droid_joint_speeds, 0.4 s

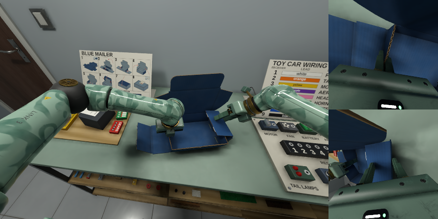R joints 73 50 -70 91 115 -73 34, 560 -197 890, 16 54 -82, 37 -81 -46, 50. L joints 91 15 -105 95 93 -91 128, 494 39 821, 22 5 -97, 26 -97 1, 2. Torso joints 282. Base. Head 8 46. Camera 166 11 1319, 69 10 -71, 14 -99 0

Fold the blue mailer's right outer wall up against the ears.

[-0.04, -0.04, -0.19, 0.42, -1.01, 0.20, 0.69, 0.62, -0.01, -0.01, 0.00, -0.03, 0.01, 0.00, -0.02, 1.00, -0.001, 0.000, 0.000, 0.000, 0.00, 0.00]
